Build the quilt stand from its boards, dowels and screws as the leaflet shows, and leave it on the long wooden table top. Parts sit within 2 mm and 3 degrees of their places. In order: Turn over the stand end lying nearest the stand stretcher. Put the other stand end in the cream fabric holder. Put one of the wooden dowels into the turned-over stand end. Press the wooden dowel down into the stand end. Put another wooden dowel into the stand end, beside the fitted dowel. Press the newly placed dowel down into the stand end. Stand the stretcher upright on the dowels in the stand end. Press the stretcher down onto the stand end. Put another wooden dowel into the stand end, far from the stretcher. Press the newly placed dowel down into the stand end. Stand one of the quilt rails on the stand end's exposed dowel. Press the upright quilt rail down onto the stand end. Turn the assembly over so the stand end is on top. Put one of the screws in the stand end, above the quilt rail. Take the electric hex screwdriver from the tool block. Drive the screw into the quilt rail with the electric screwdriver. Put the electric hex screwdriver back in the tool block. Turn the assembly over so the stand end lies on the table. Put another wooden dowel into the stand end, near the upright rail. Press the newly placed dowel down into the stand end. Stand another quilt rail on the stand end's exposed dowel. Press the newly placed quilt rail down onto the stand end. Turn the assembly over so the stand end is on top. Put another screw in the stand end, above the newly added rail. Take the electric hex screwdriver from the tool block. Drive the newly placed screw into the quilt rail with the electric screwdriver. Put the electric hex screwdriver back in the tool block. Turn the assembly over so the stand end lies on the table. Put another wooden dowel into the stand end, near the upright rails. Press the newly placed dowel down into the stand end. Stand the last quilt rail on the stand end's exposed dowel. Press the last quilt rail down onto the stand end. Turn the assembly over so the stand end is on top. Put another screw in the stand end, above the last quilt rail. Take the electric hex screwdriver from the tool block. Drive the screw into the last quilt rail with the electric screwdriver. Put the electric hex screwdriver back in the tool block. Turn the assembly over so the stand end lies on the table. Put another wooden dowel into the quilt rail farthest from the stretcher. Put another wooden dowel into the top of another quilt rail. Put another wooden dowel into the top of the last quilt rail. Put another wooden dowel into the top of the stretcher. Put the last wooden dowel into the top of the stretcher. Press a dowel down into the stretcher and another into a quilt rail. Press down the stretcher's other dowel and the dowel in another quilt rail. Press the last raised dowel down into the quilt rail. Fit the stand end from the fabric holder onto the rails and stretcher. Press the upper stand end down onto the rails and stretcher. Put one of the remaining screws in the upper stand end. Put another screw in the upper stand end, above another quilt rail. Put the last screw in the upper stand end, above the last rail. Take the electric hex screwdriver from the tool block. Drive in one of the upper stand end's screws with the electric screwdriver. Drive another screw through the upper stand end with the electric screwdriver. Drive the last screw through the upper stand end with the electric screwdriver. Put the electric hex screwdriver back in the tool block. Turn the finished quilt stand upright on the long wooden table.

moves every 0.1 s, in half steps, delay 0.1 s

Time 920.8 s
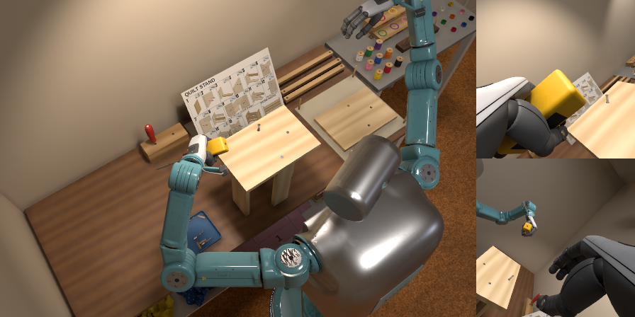C559 R587735501455587479422450462038t515520624i521573626m504573626e641755477 L483766414535589529527520406000t516463620i521449621m505462614e461788337

R500498500
hold
hold
hold
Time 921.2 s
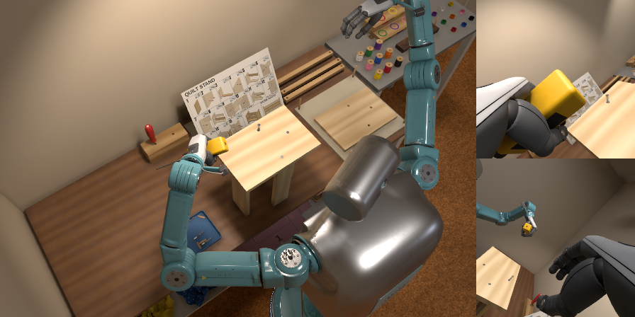C559 R587735501455587478422450462038t515520624i521573626m504573626e640755477 L483766414535589529527520406000t516463620i521449621m505462614e461788337

R498500500504500500500
R494504497510498499500
R488506497518494498500
R480510496526490498500
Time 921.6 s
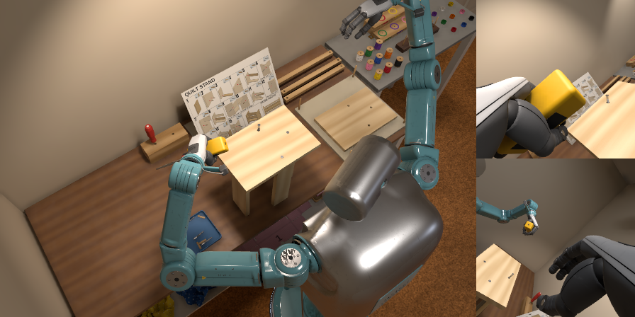C559 R586736501456588483422453458038t515520624i521573626m504573626e640754477 L483766414535589529527520406000t516463620i521449621m505462614e461788337

R472514494534488497500
R466518493543484496500 Lt497485495m500506495
R462520493553478494500e492490497
R457520492561472493500
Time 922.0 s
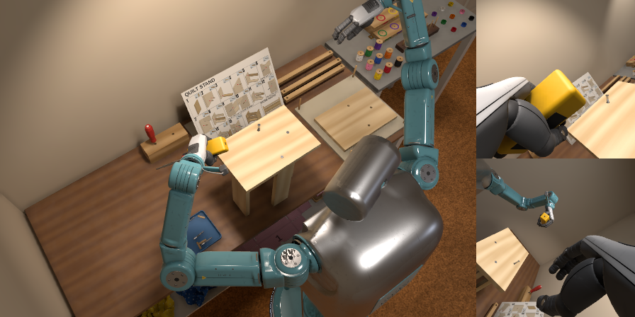C559 R579739501459591506428472437038t515520624i521573626m504573626e638753477 L483766414535589529527520406000t516463620i521449621m505462614e461787337

R455522492565468492500
R451524492571460490500
R447526491575452488500e482488494
R445524489580446485500e481486492
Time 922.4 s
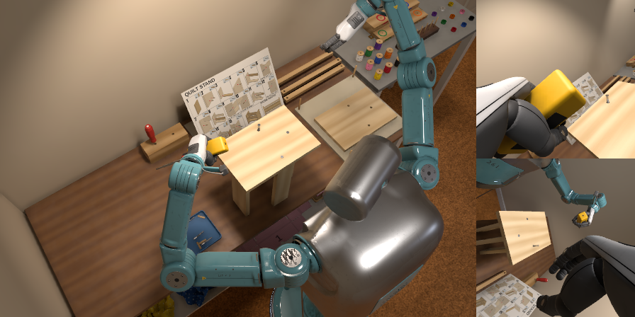C559 R569744501459582539449515415038t515520624i521573626m504573626e634751476 L483766414535589529527520406000t515463620i521449621m505462614e461787336

R443524485582440483500e481488492
R441524481582432479500e479488492
R438524477583426473500e477486490
R438524471583420469500e475486490
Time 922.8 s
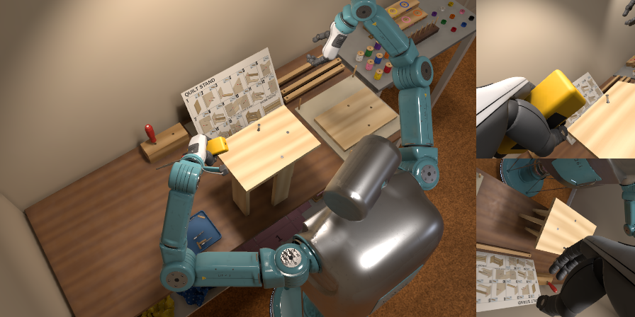C559 R556749498445559560495569428038t515520624i521573626m504573626e630749474 L483766414535589529527520406000t515463620i521449621m505462614e461787336

R439526465581416465500e475488490
R441528461578414460500e475488490
R442532455576412456500e475488490
R446538449572410452500e477486488
